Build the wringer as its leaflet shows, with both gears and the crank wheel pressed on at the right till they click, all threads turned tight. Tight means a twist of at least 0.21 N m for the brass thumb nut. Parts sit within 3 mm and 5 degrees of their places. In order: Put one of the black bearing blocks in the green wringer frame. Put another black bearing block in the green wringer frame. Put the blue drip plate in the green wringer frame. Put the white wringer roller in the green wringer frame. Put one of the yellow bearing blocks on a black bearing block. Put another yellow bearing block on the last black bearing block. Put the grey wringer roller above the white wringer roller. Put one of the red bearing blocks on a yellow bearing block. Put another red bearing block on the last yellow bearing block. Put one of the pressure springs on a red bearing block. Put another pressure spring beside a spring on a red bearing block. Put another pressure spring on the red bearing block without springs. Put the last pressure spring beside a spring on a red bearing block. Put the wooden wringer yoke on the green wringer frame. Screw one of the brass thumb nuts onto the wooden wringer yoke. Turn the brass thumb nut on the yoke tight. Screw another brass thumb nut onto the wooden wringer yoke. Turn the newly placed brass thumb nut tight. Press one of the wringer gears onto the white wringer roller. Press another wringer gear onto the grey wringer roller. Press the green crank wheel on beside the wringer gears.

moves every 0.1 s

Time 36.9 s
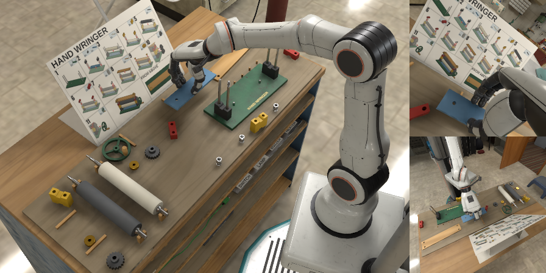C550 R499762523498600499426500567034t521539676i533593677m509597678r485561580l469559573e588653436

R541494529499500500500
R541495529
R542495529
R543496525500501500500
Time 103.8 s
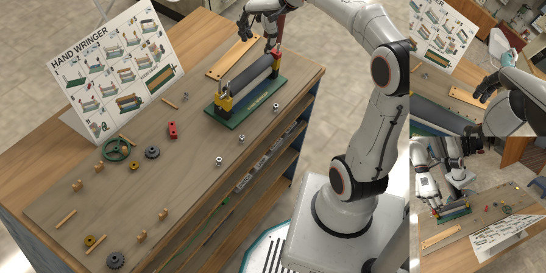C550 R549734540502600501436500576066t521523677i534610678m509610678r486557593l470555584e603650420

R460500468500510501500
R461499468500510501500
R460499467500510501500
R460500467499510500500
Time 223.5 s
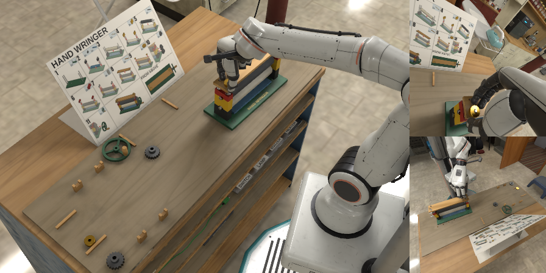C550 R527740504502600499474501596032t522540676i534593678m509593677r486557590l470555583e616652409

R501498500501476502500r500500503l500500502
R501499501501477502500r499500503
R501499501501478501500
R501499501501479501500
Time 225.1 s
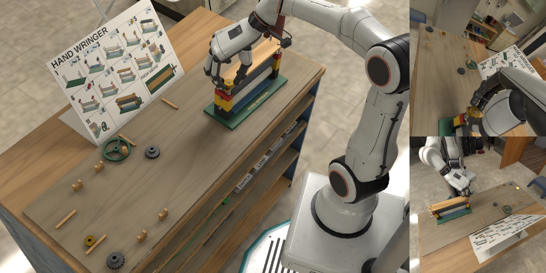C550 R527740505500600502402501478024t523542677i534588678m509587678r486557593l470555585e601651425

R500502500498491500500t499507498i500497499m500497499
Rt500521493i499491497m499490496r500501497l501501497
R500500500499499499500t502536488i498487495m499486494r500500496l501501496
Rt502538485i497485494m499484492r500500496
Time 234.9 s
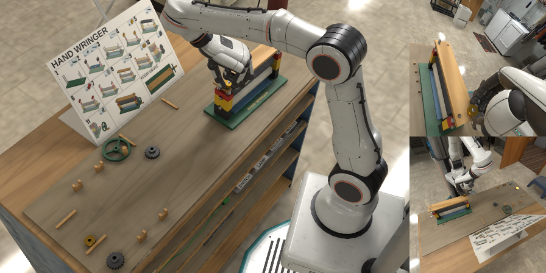C550 R527740504501600500600499500017t513548675i535590679m508583676r486561580l469560572e576658439

R501501502t501498500i500503500m500502500
Rt503494500i500506500m500507500r500499502l500499502
Rt506491501i499507500m501511502r500496505l500500504
Rt506493501m501512502r500497509l500498505
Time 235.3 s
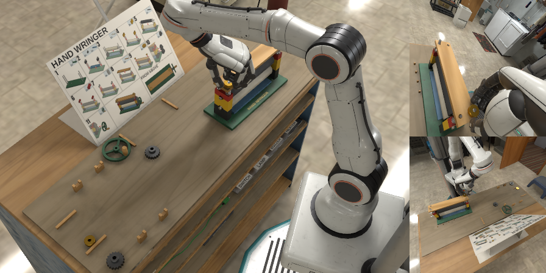C550 R527740504501600500600499500031t517541676i534594678m509592677r486558583l469559575e575658439

Rt505496501i499505500m500505502r500500506l501497508
Rr500500504
Ri499503500m500498500r500500503l500500504
Rr500500503l501500503
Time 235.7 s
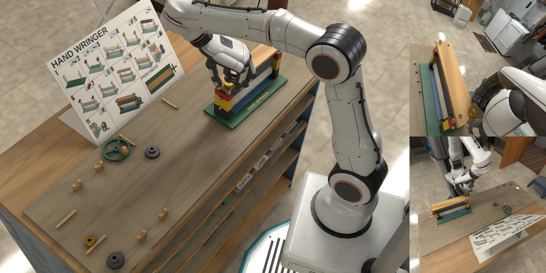C550 R527741504501600500600499500036t520538676i533596678m509595678r486557589l469556582e576658439

Ri500501500r500500503
Rr500500503
Rt501501500i501500500m500499500r500499503
R500500500500496500500i501497500l500499501
R500500500500492500500
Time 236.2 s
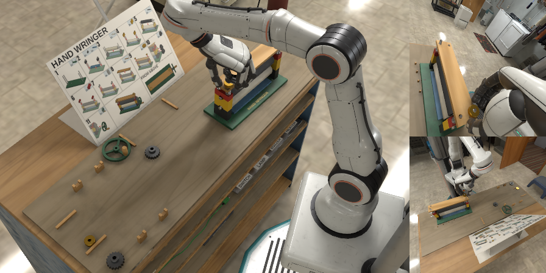C550 R527741504501600500600499503035t521539676i534596678m509594678r486557594l470556584e576657439

R501499499500485501500t500502500i500501500m500499500
R501498499500478501500t501509499i499498500m500496499r500501497l501501497
R501497500500472500500t501515497i499495499m500493498r500500496l501501496
R501496500500467500500t501514497i499493499m499493498r500500496
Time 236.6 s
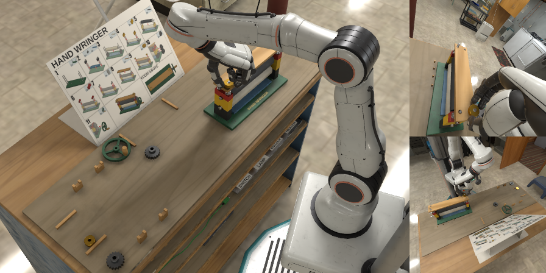C550 R527740504501600500594499534025t522545676i533593677m509590677r486557591l470556582e582655433

R502496499500465501500t499494501i501500501m500503501r500500502l500500502
R502497500501466501500t499491501i501502501m500505501
R502499500501466501500t498490502m501506502
R501501499501466501500t499501501i500497500m500498501
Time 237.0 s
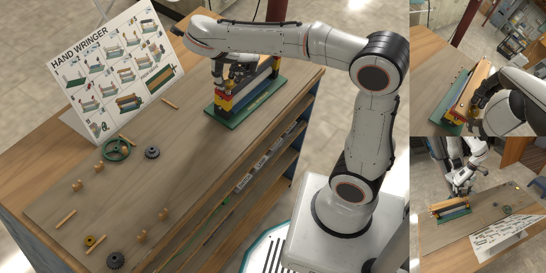C550 R527740504501600499564500577033t521539677i534593678m509593678r486557593l470556584e595651424

R501501500501470501500t500506500i500495500m500491500
R501501500501476501500t500509499i500495500m500494499l500499500
R501501500501483501500t500507500i500495500m500494500
R500501499500489501500t500501500i500499500m500499500
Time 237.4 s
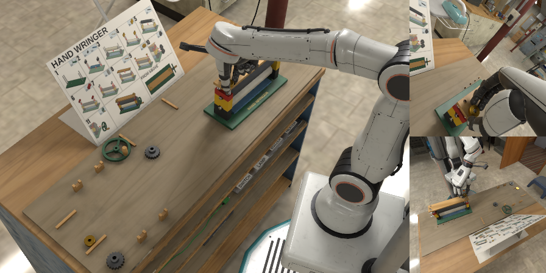C550 R528740505501600500532499595023t522544677i534589678m509588678r486557593l470556584e606650417

Rt501514496i499493498m500493497r500500498l501500499
R499501499500499500500t502527490i498487495m499487494r500500496l501501496
Rt503533487i497483494m499484492
R500500500500501501500r500500496l501501496
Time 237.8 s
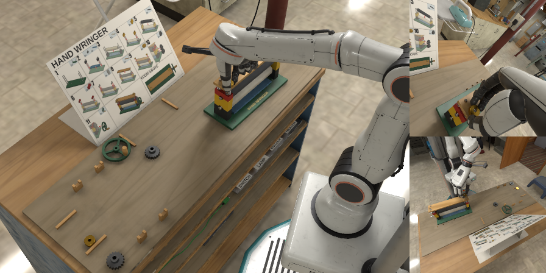C550 R528740504501600501525499597020t522546676i534588678m508586678r486557590l470556581e608651417

R500500500500505501500t503534487i497481494m500482492r499500496l501501496
R500500500499512500500t503535486r499500496
R500500500499520500500r500501496l500501497
R499500500499528500500t504535487r500501496l500501497
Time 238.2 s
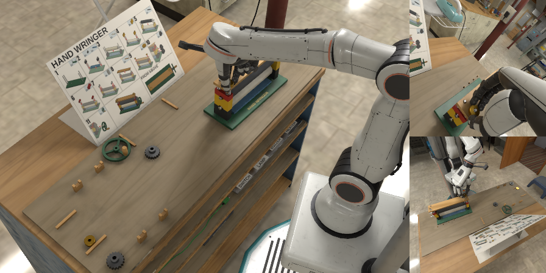C550 R527740504500600501537499593019t521546676i535587678m510586678r486557586l470557577e604650419

R500500500499536499500t505533487i496484494m498482492r500501496l500501497
R500500499499541499500t508531488i496486495m498482492r500501496l500501497
R500500499499543500500t511529490i497488496m498483493
R501500499499541500500t514527491r499502498l500501498
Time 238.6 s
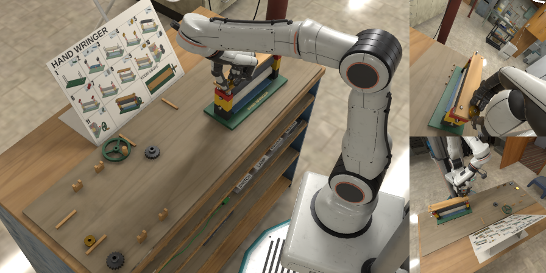C550 R527740504500600501585500553016t513548675i534587678m509585678r486558581l469559573e587653429

R500500500499537499500t515525492m499486494
R499500501499532499500t516524493m500490496r499502499
R499500502499523500500t518522493i496487496m500493497r500502499
R499500504499515501500t518519494i496487496m500497499
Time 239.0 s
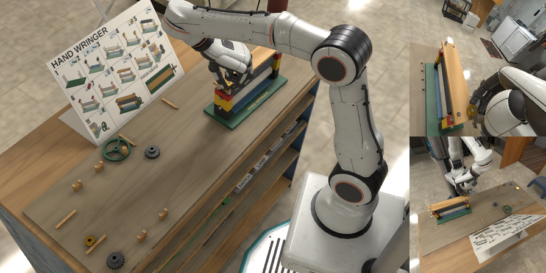C550 R527741503501600501599499510010t512551675i535588678m508578675r486560580l469559572e577657437

R500500504499508501500t519516495i497488496m500499499
Rt520514496i497488496m500499499
Rt519513496m500499499
hold
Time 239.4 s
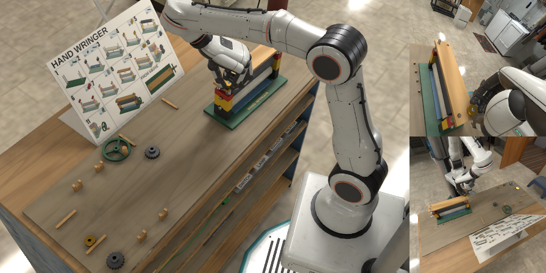C550 R527740504501600501600499501015t517549676i535589678m508581676r486561579l469559572e576657439

Rt511513497i497490497
Rt502505499i499496499m500499500
Rt497501500i500501500m501500500
Rt498500499m500501500
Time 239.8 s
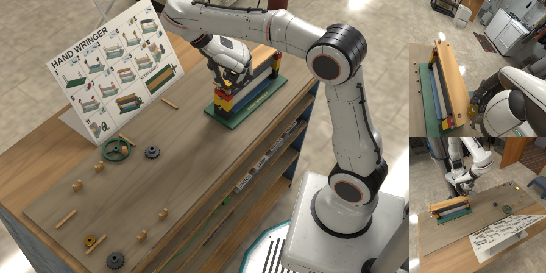C550 R527740504501600500600499500017t516547676i535590678m508581676r486561579l469559572e576657439

Rt499500500i500502500m500502500
Rt500499500i500503500m500502500
Rt502494500i500506500m500508500r500499502l500499502
R501500502t505491500i499508500m501512501
Rt505493501i499508500m501513502r500497508l501497507
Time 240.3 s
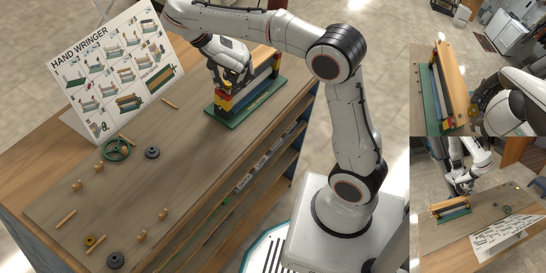C550 R527741504501600501600499500028t516542676i534595678m508589676r486560581l469558573e576658439

Rt504497501m501507502r500498506l501498504
Rm500501501r500496506l501498508
Rt502500500r500498505
Rt501500500i500496500m500498500l501499505
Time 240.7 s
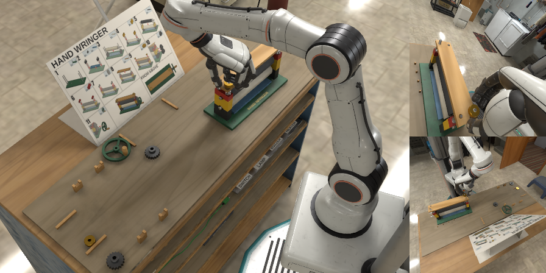C550 R527741504501600500600499500037t520539677i534600678m509595678r486556588l469556580e576658439

Ri500495500r500500503
Ri500495500r500501502l501500502
R501499500500499500500i500499500r500501503
R501500500500495500500t501504499i500498499m500498499r500501501l500501500
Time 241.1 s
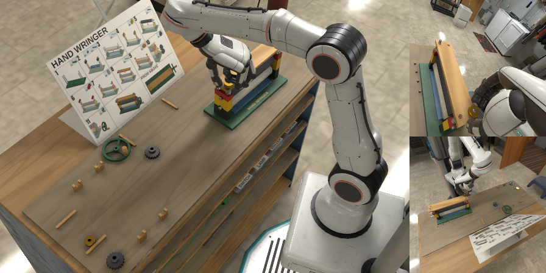C550 R527741504501600500600499501036t521539677i534597678m509594678r486557592l470555585e576658439

R500499500500490500500t501510498i499495499m500495499r500501497l500501497
R500498500500481500500t501515496i499492498m500493497r500500496l501500496
R500497501500472501500t501514497i499490498m500494498r500500496l501501496
R500496502501464501500t501511497i501490498r500500496l501501496
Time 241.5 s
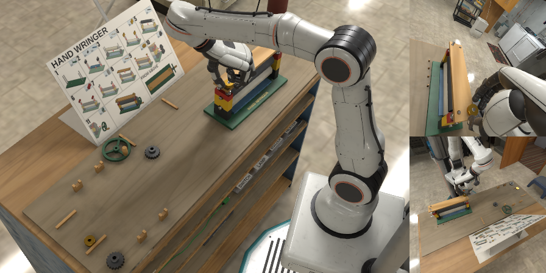C550 R528741503501600499596500527027t522546675i531601679m509587675r486557589l470556581e580655434

R500495504502458501500t500508498i502489498m499500500r500500496
R498495505502455501500t498493501i503492499m500507502r500500503l500498504
R497498505501455501500t499490502i504491499l501498504
R495500504501454502500i504492499r500499504l500498504
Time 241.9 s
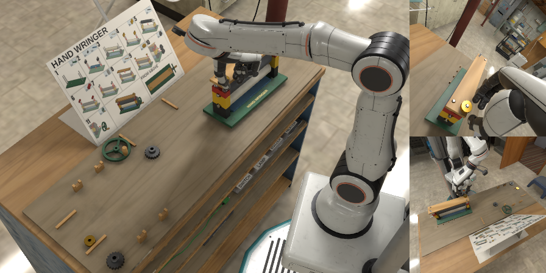C550 R529739504502600499563500578030t521543676i530597678m509592677r486557590l470555582e596651424

R494501503501454502500t500496501i504492499m500501501r499500503l500500502
R494501501501454502500t500500501i504496500
R495502501501456503500t500501500i504502501
R494503500500461503500i505507503r500501502
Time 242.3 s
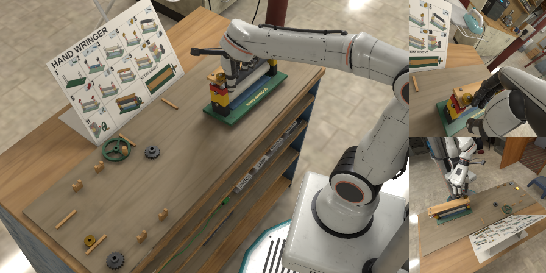C550 R529739505503600500509500600028t521539677i531584676m509593678r486557593l470555584e613651412

R493505499500466502500i506508503
R491506497500468501500t500504500i504503502m500497500
R492507497500471501500t500505500i502500502m500491500
R491508495499474501500t500505500i502500501m500495500
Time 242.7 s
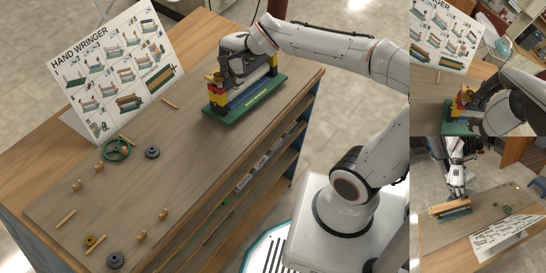C550 R530740505501600500458500591020t521543677i532580676m509589678r486557594l470555584e618653405

R492504497500477500500t500505500i502503502m500496500
R493500500500483501500t500504500m500500501
R494499501500489502500t500504500i503512505
Rt500506499i502510505m500498500r500500499
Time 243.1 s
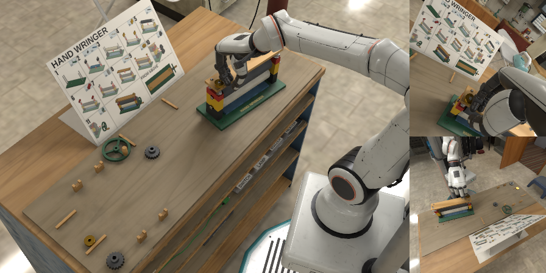C550 R529741505501600501436500577007t521548677i531570673m509583677r486557594l470555584e616653404

Rt501513496i502507503m500495498r500500496l501501497
Rt500501500i504516506m500501501r500499500l500500501
R495499498499502501500t500497501i504519506r500500501l500500501
R495499498499507501500i505522507
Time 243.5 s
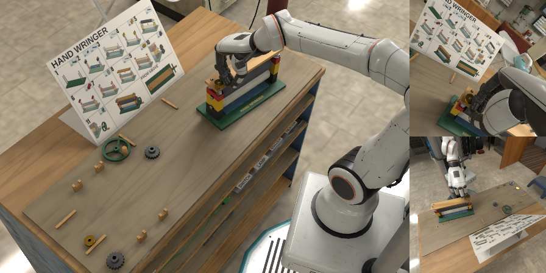C550 R529741505501600500436500577003t521551676i531570673m509582677r486557593l470555584e616653404

R495500498500513500500i506524507
R494500499500518500500i506526507
R494500500500521500500i507529508
R494500501500524500500i507531508
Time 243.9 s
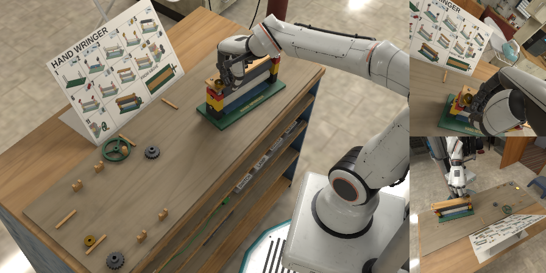C550 R529741504501600500458501591006t521550677i532571673m509583678r486557594l469555585e618653405

R494500502501527500500i507534509
R494500503501529500500i507536508
R493501504500534500500i507536507
R493503503500539499500i506527504
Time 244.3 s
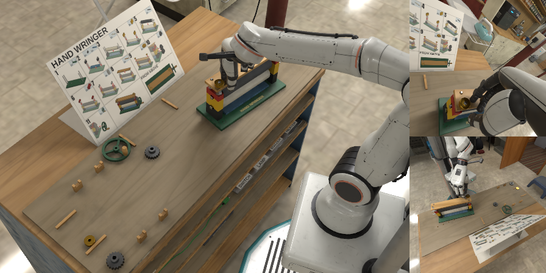C550 R528740504499600501495499600019t521550677i536597681m509583678r486557594l469555585e614651412

R498503500499542498500i501503500
R500503500499543498500i499494500
R501503500498542498500i497487499
R500503499498542499500i496485498
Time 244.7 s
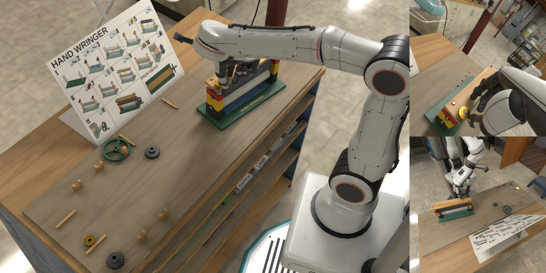C550 R527740505499600502555499583023t521549677i539603682m509583678r486557594l469555585e597651423

R500503500498543499500i496485497
R499503501498542499500t503502500i497487497
R499502502498538499500t506502500i498492498
R499502502499532499500t509502500
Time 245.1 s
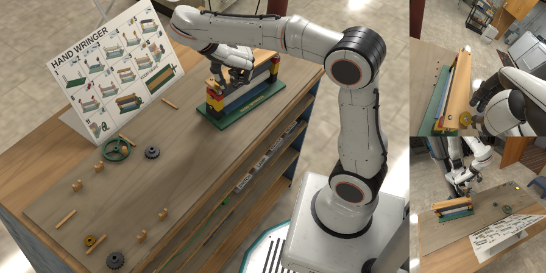C550 R527740504500600501596500528013t513549676i534584678m509583678r486557594l469555585e582655433

R500502503499525499500t512502501
R500502504499517499500t515501501
R500501505500509500500t517499501
Rt518498501
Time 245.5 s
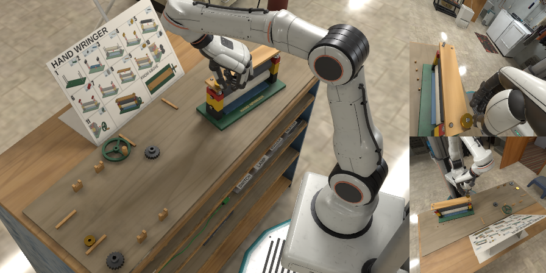C550 R527740503500600500600500502008t512553675i533583678m509583678r486557594l469555585e576657438

Rt520497502
Rt522496502
Rt523494502i500501500m500502500
R501501507501502499500t524487502i500507500m500507500
Rt526481501i500511500m500511500
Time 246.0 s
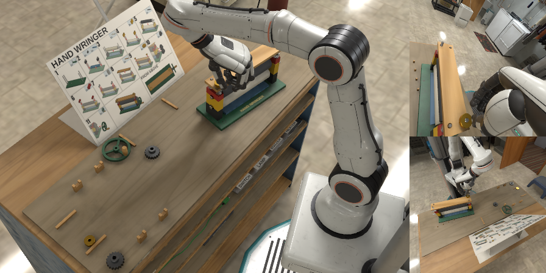C550 R527740502500600500600500501015t515551675i533587678m509587678r486557594l469555585e576657438

R500502508t526480501
Rt526479501
Rt524480502
Rt523481502
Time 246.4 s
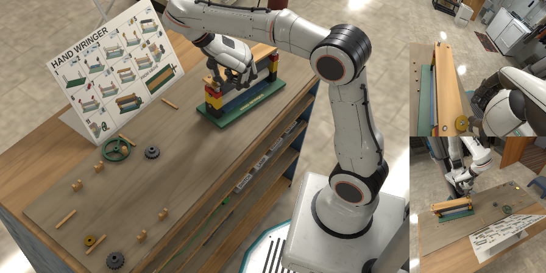C550 R528739503499600500600501501030t522543674i533594678m509594678r486557594l469555585e577657438

Rt522482503
Rt521482503
Rt520482503
Rt520482503
R498507506500501498500t512485503i500499500m500499500
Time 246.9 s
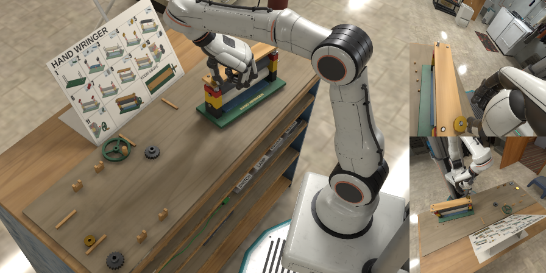C550 R528739503499600500600501502033t523540675i533594678m509594678r486557594l469555585e577657438

R498507506500499498500t502494502
R498507506500495498500t500502500i500496499m500495499r500500498l501500498
R498505506500488498500t502509498i499492498m500492497r500500496l501501496
R497501505501482498500t507493503i500501500m501500500r500500501l501500500
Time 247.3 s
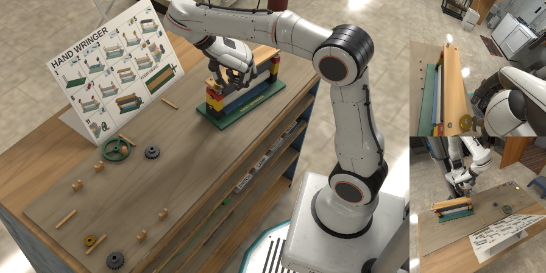C550 R528740503500600499599501513019t512549673i533590677m509590677r486557592l470556583e579656436

R498499504501476499500t511489504i501503501m500503501r500500502l500500502
R500499503501471500500t511489504i501502501m500502501
R499500502501472500500t509498503i500494501m500496501
R498501501501475500500t507500502i500495500
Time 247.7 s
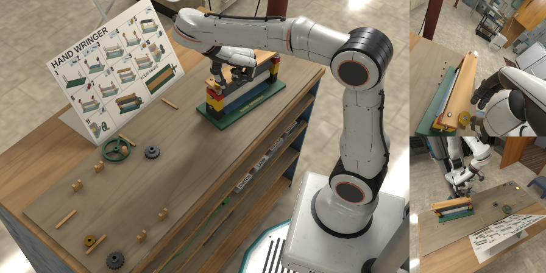C550 R528740504501600500588500547024t516546675i534592678m509591678r486557594l470556584e587653430

R498501501500482500500t505501501i500494500m500495500
R499501500500489500500i500498499m500499499
R500501500501494501500t504507498i499494498m500495498r500500498l501500498
Rt505517495i498490497m499491496r500500496l501500496
